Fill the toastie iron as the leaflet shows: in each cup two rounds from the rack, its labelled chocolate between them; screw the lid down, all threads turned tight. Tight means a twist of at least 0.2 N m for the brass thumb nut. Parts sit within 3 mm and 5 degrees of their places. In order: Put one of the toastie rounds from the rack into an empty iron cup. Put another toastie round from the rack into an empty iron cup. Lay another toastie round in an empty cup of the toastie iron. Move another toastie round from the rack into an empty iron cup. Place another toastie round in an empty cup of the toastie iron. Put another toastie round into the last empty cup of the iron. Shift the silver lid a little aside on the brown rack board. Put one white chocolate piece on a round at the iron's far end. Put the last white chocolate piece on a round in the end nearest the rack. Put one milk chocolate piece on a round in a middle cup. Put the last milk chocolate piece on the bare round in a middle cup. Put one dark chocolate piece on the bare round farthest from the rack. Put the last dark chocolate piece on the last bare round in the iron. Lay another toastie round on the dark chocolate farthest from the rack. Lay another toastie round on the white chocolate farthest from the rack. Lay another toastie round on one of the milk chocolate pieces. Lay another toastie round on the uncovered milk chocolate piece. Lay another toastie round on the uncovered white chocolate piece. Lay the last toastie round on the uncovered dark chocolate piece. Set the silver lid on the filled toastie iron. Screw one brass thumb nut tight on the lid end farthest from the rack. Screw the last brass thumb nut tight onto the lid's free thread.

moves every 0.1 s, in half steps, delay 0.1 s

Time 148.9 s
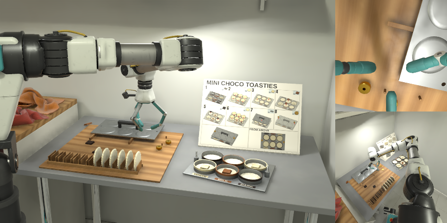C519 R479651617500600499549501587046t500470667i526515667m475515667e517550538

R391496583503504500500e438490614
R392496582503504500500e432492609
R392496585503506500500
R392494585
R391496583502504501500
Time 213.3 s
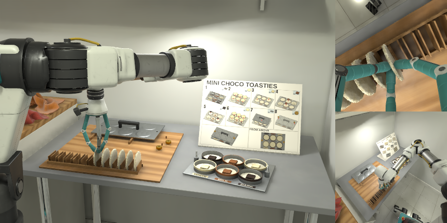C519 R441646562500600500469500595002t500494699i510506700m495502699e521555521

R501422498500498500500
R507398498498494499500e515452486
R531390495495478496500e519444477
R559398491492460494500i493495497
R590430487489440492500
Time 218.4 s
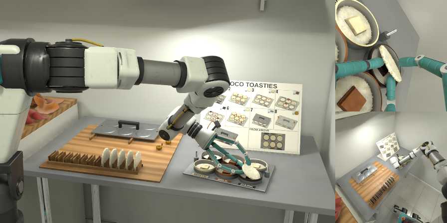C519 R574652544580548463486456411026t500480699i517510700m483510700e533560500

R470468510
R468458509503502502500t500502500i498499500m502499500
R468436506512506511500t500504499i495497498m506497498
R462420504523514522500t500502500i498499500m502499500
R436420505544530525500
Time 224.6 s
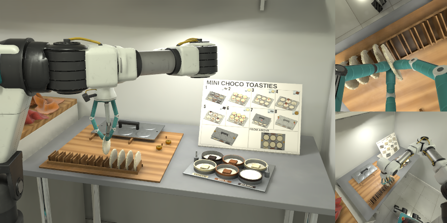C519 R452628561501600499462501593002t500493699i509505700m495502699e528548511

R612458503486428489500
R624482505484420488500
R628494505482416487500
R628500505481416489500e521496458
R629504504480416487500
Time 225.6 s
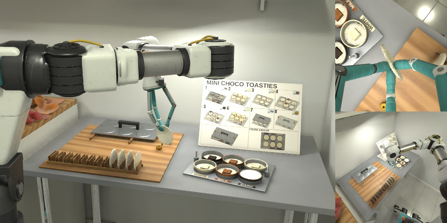C519 R505623562524596484403525504002t500493699i509505700m495503699e536547496

R626516504461422489500e501506496
R625518503457422491500e499504502
R625520503456424492500e498506506
R625520506452426494500
R625520506449428495500
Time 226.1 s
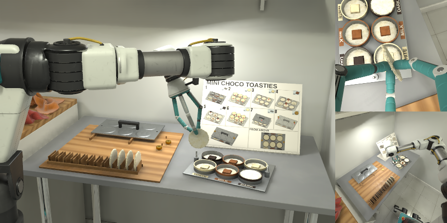C519 R537627563543586474424520438002t500493699i509505700m495502699e536548496

R624522505445432494500
R624524505442434494500
R624526505439436495500
R622530503438436494500
R610544502440442488500
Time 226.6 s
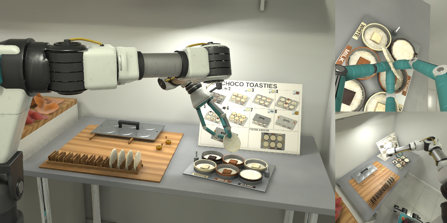C519 R566632564560572466464486408002t500493699i509505700m495502699e533551502

R592558501444452481500e468534556
R560560500457466478500
R530552503472480477500
R510532500
R501514498496496492500
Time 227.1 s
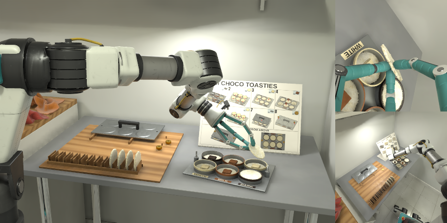C519 R583643564578550463486457411002t500493699i509505700m495502699e527558512

hold
Rt500504498m507499498
hold
R497498498
R497508498
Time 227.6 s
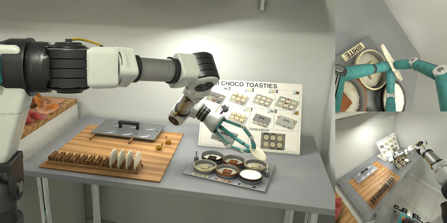C519 R583644564580548463486456411002t500493699i509505700m495502699e527559512

R497520498
R497530498
R497534498
R497532498500502500500
R497528498t500503499i493495497m506499498
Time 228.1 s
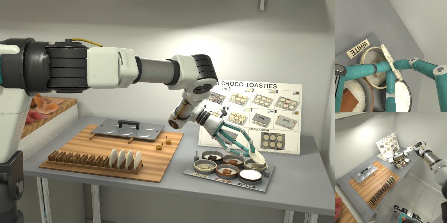C519 R583649564580548463486456411002t500493699i509505700m495502699e525561514

Rt500501499i498498499m502500499
R497506498t500499500i501500500m499500500
Rt500499500i501501500m499501500
Rt500498500i501501500m498501500
Rt500497500i501501500m498502500
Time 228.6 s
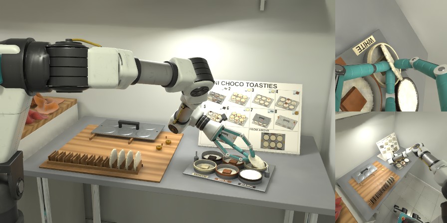C519 R583653564579548463485456411006t500491699i511506700m493502699e523564515

Rt500494500i504502499m494504500
Rt500491500i506504499m491506500
Rt500493501
Ri503502500
Rm499502501
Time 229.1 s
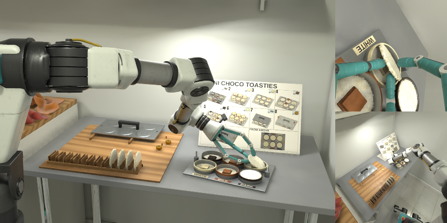C519 R583653564579548463485456411024t500482699i517510699m484508699e524564515

hold
Rm500501500
hold
hold
hold
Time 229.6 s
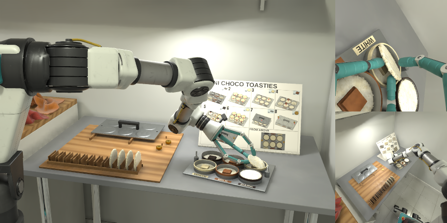C519 R583653564579548463485456411025t500481700i517510699m483510699e524564515

hold
R498496496
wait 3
R489488502
R478480506
R473470510
R470462510t500502500i498499500m501499500
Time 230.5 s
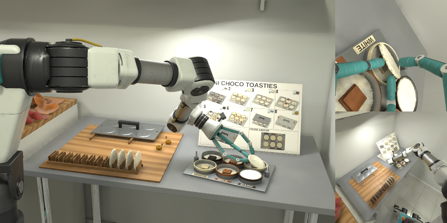C519 R581651565579548463485456411025t500481700i517510699m483510699e524563515

R475444507505502506500t500504499i495497499m504497499
R470428503514506515500t500501500i498499500m501499500
R451422499533520522500
R424430491551536523500
R401448489562552516500
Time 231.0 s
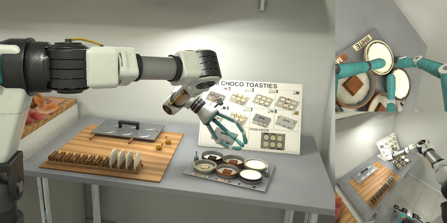C519 R573639566572560465483466407021t500483699i514509699m485508699e528556510

R388464489564560510500e521476465
R381474489562566506500e513482475
R380478488561568505500e512486477
R379480485559570504500e513490472
R379482485556572504500e512490474
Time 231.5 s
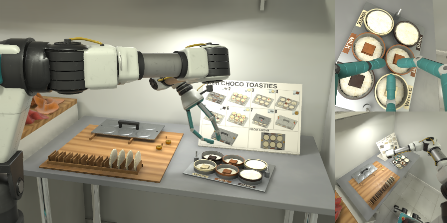C519 R545634565551581472439511422021t500483699i515509699m485509699e534550500

R378484487552576507500
R378484487548580509500
R378486487546582509500
R379486485543582509500
R376488485539584511500
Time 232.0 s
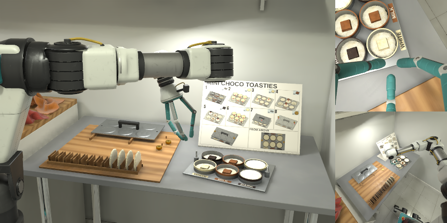C519 R517632563533593481407528476021t500483699i515509699m485509699e536549496

R376488485536584512500
R376490485532586511500
R375492487529588511500
R375494487524588511500e496498512
R374494486523590512500e491498518
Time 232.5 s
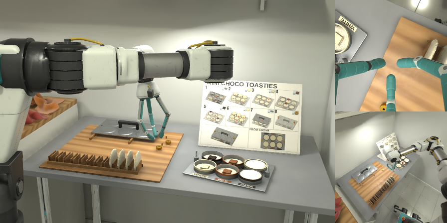C519 R489631561516598489412519543021t500483699i515509699m485509699e535549498

R374496486520590513500e492496521
R375500484518590513500
R381508486515584514500
R392518487513576512500
R421528489510556510500
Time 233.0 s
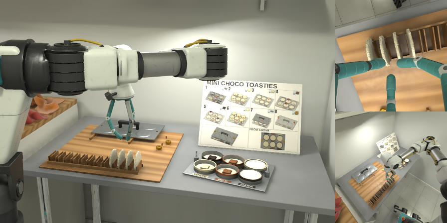C519 R462632559503600497455504589021t500483699i515509699m485509699e532550505

R453532493505536506500
R478524496
hold
R497502498
hold
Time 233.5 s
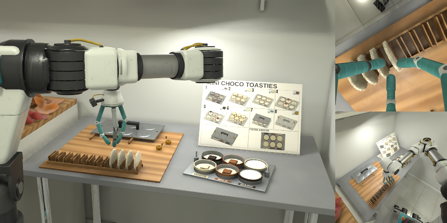C519 R456637559500600499469501595021t500483699i515509699m485509699e530553507

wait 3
R498498499
hold
hold
R498510499
R498522499
R498534499
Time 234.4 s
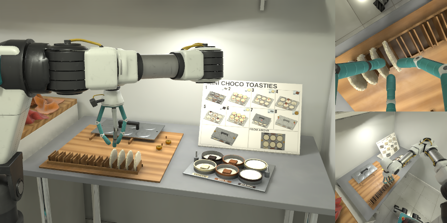C519 R456638559500600499469501595021t500483699i515509699m485509699e530553507

R498538499503500500500
R500536497
R500528497
R498516496
R498506499
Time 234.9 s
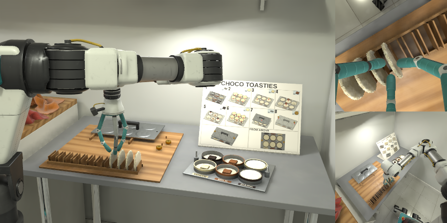C519 R456645559500600500469500595021t500483699i515509699m485509699e530556507

hold
Rt500503500i498498500m502499500
Rt500505500i496497500m504498500
Rt500505500
Rt500505500i496498500m504498500
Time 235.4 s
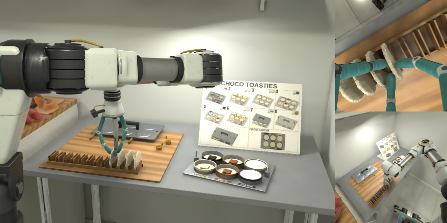C519 R456646559500600500469500595013t500487699i511506699m488507699e530556507

Rt500505500i496498500m504498500
Rt500505500i496498500
Rt500500499i500500499m504498500
Ri500500499m504498500
Rt500499500m504498500
